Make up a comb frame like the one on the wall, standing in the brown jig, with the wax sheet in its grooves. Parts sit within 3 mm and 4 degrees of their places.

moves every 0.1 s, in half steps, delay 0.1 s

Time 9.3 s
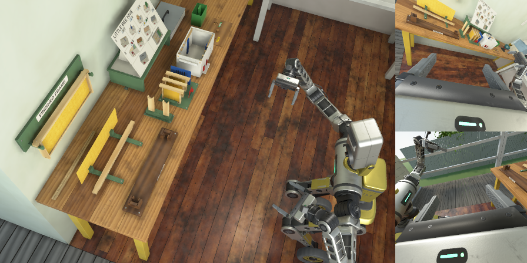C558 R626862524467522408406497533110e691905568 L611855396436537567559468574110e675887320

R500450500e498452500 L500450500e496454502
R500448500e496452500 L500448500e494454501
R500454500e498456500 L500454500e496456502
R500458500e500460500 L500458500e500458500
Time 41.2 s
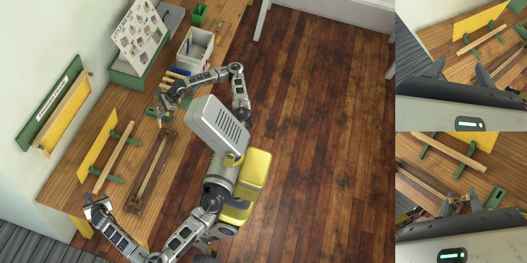C558 R471899518449582474454500589035e568849553 L412889398468567566590500544070e486843318

R533502473500432500500
R535502472500434500500
R533502473500434500500
R530510476500442500500
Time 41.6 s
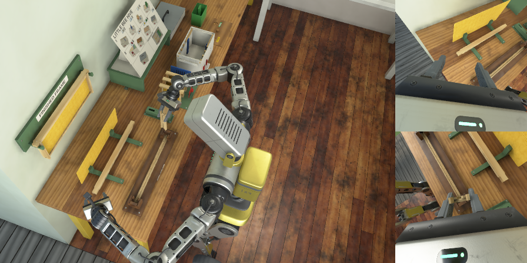C558 R479900513467582453418500557035e568850553 L412889398468567566590500544070e486843318

R524520483500454500500
R514518491500474500500
R503510497
hold
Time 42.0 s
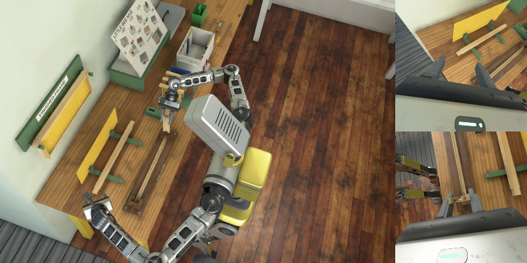C558 R483903510482582445405500532035e564852553 L412889398468567566590500544070e486843318

R500502500
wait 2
R502510499501500502500
R501520497
R499526498
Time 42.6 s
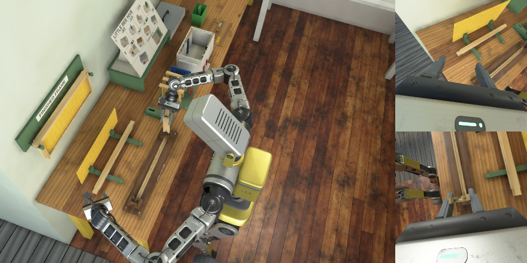C558 R483904509481582445405500532035e564852553 L412889398468567566590500544070e486843318

R498528501
R500532500e497504499
R500532500e497504499
R500530500e497506499
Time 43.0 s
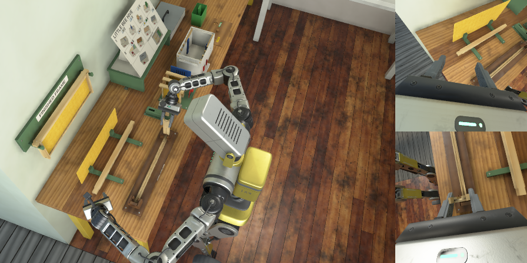C558 R483910509481582445405500532035e563854552 L412889398468567566590500544070e486843318

R501530502e497508499
R501520502
R500510500
hold
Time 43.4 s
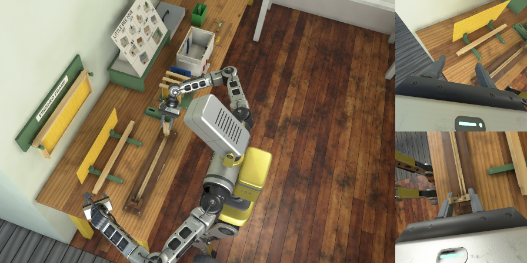C558 R483916509481582445405499532035e563855552 L412889398468567566590500544070e486843318

hold
R500500500 L500500500
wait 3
R500500500500500500522
hold
hold
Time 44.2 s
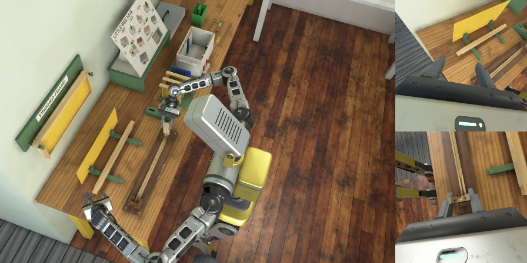C558 R483916509481582446405499532045e563855552 L412888398468567566590500544070e486843318

hold
R500498500
R502476506
R504446511
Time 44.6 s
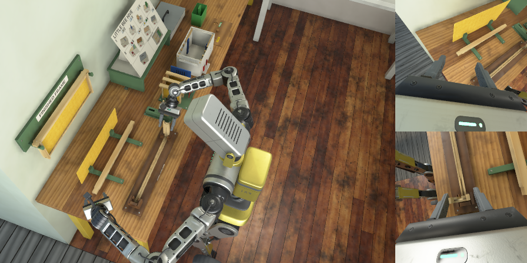C558 R483916509481582446405499532057e563855552 L412888398468567566590500544070e486843318

R504422522
R503412533
R502432557498500501500
R496462582496500501500
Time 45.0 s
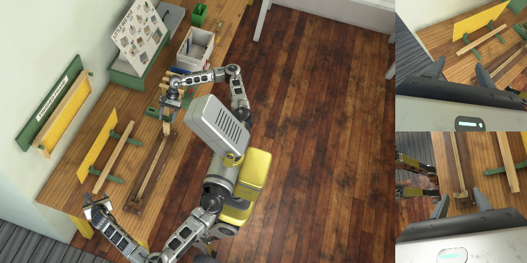C558 R484901514481582446405499532057e566851553 L412888398468567566590500544070e486843318

R493486598496500499500
R492498601496500499500
R492506601496498501500
R495514598496498501500
